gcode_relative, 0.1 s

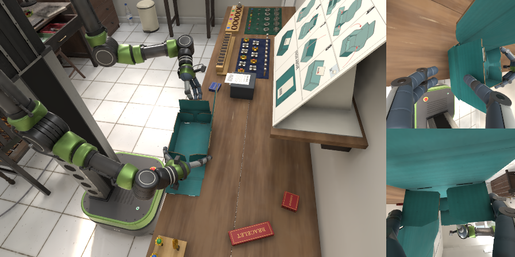R 506 -77 844, -4 88 -47, -100 -4 0, 126, tips 0 -95 132, 12 76 146, -12 82 142. L 490 176 901, 34 -45 -83, -10 -89 45, 48, tips 0 33 146, 12 -32 147, -12 -32 146. Base. Camera 719 -549 1581, -22 62 -76, 97 23 -9

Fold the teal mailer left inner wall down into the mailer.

T2 G91 G1 X1.1 Y-9.6 Z-3.3 A1.8 B-0.9 C0.5 S48.3
